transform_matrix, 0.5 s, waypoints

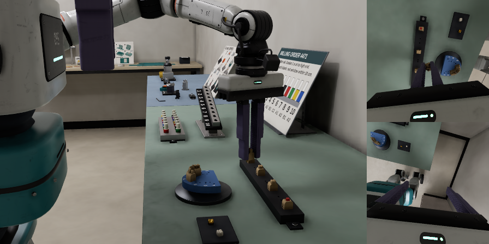R 231 -286 323, 0 0 -100, 0 -100 0, 128. L 510 54 92, 1 0 -100, -98 -22 -1, 17. Base. Camera 246 -646 336, 17 96 -23, 98 -18 -2
right matrix: 1.000 -0.002 0.000 0.231 -0.002 -1.000 0.003 -0.286 0.000 -0.003 -1.000 0.323; gripper: 0.128
left matrix: 0.217 -0.976 0.005 0.510 -0.976 -0.217 0.000 0.054 0.001 -0.005 -1.000 0.092; gripper: 0.017
base: 0.000 0.000 0.000

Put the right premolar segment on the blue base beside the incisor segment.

right matrix: 1.000 -0.002 0.002 0.231 -0.002 -1.000 0.002 -0.286 0.002 -0.002 -1.000 0.322
left matrix: 0.711 -0.703 0.001 0.427 -0.703 -0.711 -0.002 0.049 0.002 0.001 -1.000 0.092; gripper: 0.009
